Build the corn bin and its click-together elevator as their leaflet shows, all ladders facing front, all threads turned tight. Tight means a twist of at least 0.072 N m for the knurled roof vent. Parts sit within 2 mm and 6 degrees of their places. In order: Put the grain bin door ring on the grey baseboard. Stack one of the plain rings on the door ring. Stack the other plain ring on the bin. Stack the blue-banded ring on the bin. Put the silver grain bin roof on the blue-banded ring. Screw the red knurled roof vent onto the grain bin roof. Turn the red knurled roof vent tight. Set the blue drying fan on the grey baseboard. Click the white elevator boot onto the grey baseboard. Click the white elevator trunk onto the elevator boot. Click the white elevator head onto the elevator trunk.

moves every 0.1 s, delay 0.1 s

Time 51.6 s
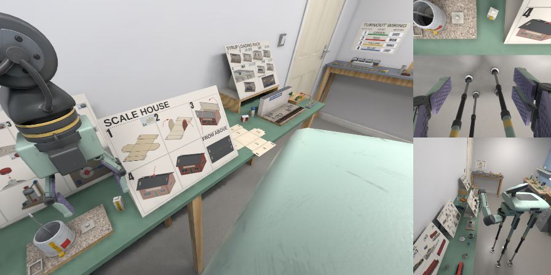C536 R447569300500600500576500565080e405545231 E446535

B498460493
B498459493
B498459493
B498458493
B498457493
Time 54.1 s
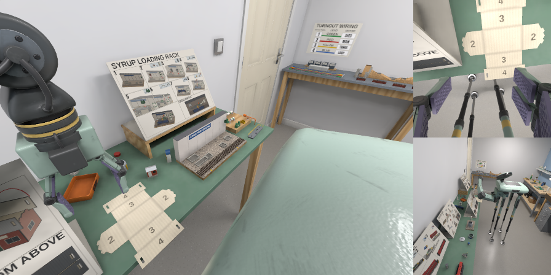C536 R447569299500600500576500565080e404545229 E446535

B498454492
B498455492
B498457493
B498458493
B498459493
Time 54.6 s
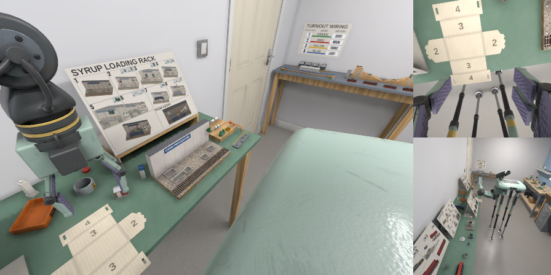C536 R447569299500600500576500565080e405545231 E446535

B498459493
B498461493
B498462494
B498463494
B498464494
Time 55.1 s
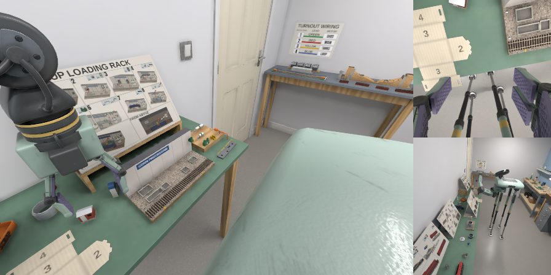C536 R447569299500600500576500565080e405545231 E446535

B498465494
B498467494
B498468494
B498469495
B499471496
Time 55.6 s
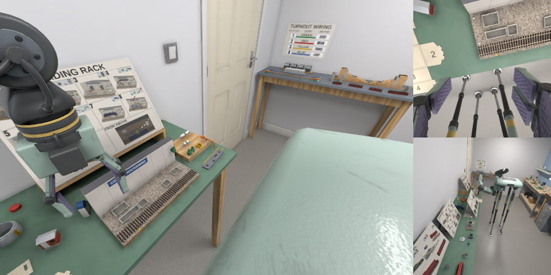C536 R447569299500600500576500565080e405545231 E446535

B499473496
B499475495
B499476495
B499478496
B499479497
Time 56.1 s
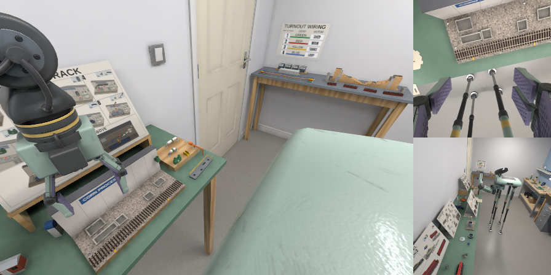C536 R447569299500600500576500565080e404545230 E446535

B499481497
B499482497
B499485497
B499486498
B500488498
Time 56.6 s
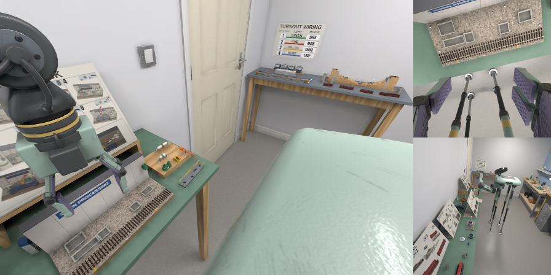C536 R447569299500600500576500565080e404545230 E446535

B500490498
B500492498
B499494499
B499496500
B500497500
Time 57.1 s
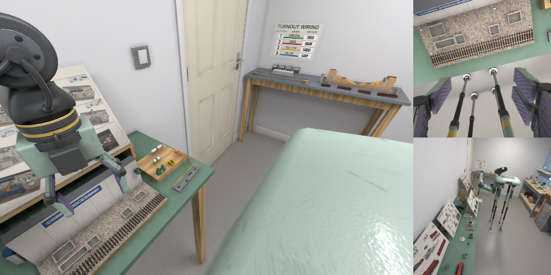C536 R447569299500600500576500565080e404545229 E446535

hold
hold
hold
hold
E512502
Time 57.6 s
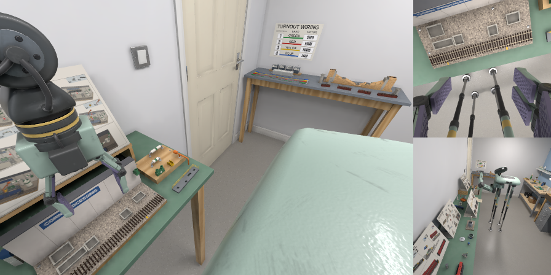C536 R447569299500600500576500565080e404545229 E446535

E537506
E571511
E604516
E630519
E643521
